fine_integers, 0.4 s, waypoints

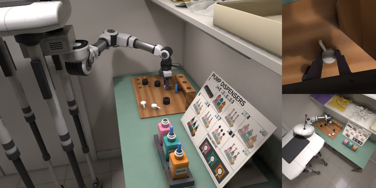R 727 148 32, 0 0 -100, -5 -100 0, 31. Base. Camera 406 -1012 703, 11 85 -52, 98 -17 -6
72723,14837,3196,-31402,845,61,3065,0,0,0

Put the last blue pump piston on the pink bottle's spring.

72759,15108,4778,-31401,850,53,1965,-8,-11,-1
